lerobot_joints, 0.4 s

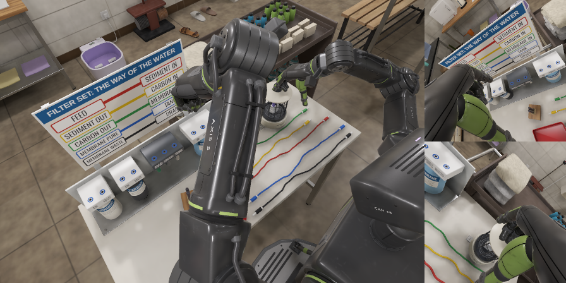R joints 89 70 -52 121 80 -97 46, 421 -302 283, 0 0 -100, 100 0 0, 86, tips 15 -12 123, 18 105 124, 4 72 117, -13 76 120, -27 89 108. L joints 151 20 -96 71 111 -99 51, 418 82 544, 0 0 -100, -100 0 0, 72, tips 15 12 123, 15 -106 124, 6 -43 74, -10 -40 66, -21 -39 60. Torso joints 354. Base. Camera 147 321 947, 43 -39 -82, -74 -67 -7
{"right_j1.pos": 89.0, "right_j2.pos": 70.0, "right_j3.pos": -52.3, "right_j4.pos": 120.8, "right_j5.pos": 80.3, "right_j6.pos": -97.4, "right_j7.pos": 46.0, "right_grip.pos": 89, "right_thumb_x.pos": 15.0, "right_thumb_y.pos": -12.0, "right_thumb_z.pos": 123.1, "right_index_x.pos": 18.2, "right_index_y.pos": 105.4, "right_index_z.pos": 124.1, "right_middle_x.pos": 3.7, "right_middle_y.pos": 71.7, "right_middle_z.pos": 117.0, "right_ring_x.pos": -12.7, "right_ring_y.pos": 76.3, "right_ring_z.pos": 119.8, "right_little_x.pos": -26.9, "right_little_y.pos": 88.6, "right_little_z.pos": 108.0, "left_j1.pos": 151.1, "left_j2.pos": 20.3, "left_j3.pos": -96.5, "left_j4.pos": 70.7, "left_j5.pos": 110.8, "left_j6.pos": -99.4, "left_j7.pos": 50.9, "left_grip.pos": 75, "left_thumb_x.pos": 15.1, "left_thumb_y.pos": 12.3, "left_thumb_z.pos": 123.0, "left_index_x.pos": 15.4, "left_index_y.pos": -105.5, "left_index_z.pos": 123.8, "left_middle_x.pos": 5.8, "left_middle_y.pos": -43.5, "left_middle_z.pos": 74.1, "left_ring_x.pos": -9.7, "left_ring_y.pos": -39.8, "left_ring_z.pos": 66.2, "left_little_x.pos": -21.2, "left_little_y.pos": -38.9, "left_little_z.pos": 59.8, "t1.pos": 354.1, "forward.pos": 0.0, "left.pos": 0.0, "turn_left.pos": 0.0}

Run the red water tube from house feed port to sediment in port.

{"right_j1.pos": 89.0, "right_j2.pos": 69.9, "right_j3.pos": -52.3, "right_j4.pos": 120.8, "right_j5.pos": 80.3, "right_j6.pos": -97.4, "right_j7.pos": 46.0, "right_grip.pos": 75, "right_thumb_x.pos": 14.9, "right_thumb_y.pos": -12.0, "right_thumb_z.pos": 123.1, "right_index_x.pos": 15.3, "right_index_y.pos": 105.7, "right_index_z.pos": 123.9, "right_middle_x.pos": 5.9, "right_middle_y.pos": 43.2, "right_middle_z.pos": 76.4, "right_ring_x.pos": -9.7, "right_ring_y.pos": 39.5, "right_ring_z.pos": 70.4, "right_little_x.pos": -21.2, "right_little_y.pos": 38.1, "right_little_z.pos": 62.9, "left_j1.pos": 151.1, "left_j2.pos": 20.3, "left_j3.pos": -96.5, "left_j4.pos": 70.7, "left_j5.pos": 110.8, "left_j6.pos": -99.4, "left_j7.pos": 50.9, "left_grip.pos": 75, "left_thumb_x.pos": 15.0, "left_thumb_y.pos": 12.0, "left_thumb_z.pos": 123.1, "left_index_x.pos": 15.3, "left_index_y.pos": -105.7, "left_index_z.pos": 123.9, "left_middle_x.pos": 5.8, "left_middle_y.pos": -43.3, "left_middle_z.pos": 74.6, "left_ring_x.pos": -9.8, "left_ring_y.pos": -39.8, "left_ring_z.pos": 66.1, "left_little_x.pos": -20.5, "left_little_y.pos": -38.4, "left_little_z.pos": 60.5, "t1.pos": 354.1, "forward.pos": 0.0, "left.pos": 0.0, "turn_left.pos": 0.0}
